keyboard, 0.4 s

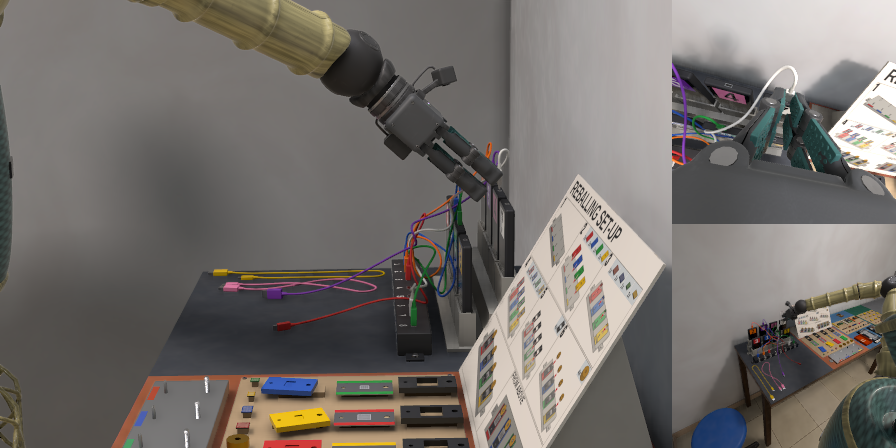R 184 294 1464, 74 68 -3, -4 0 -100, 10. Base. Camera 521, -1 23 97, 100 3 0

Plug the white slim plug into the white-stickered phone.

> d8 f13 s3 l2 x10
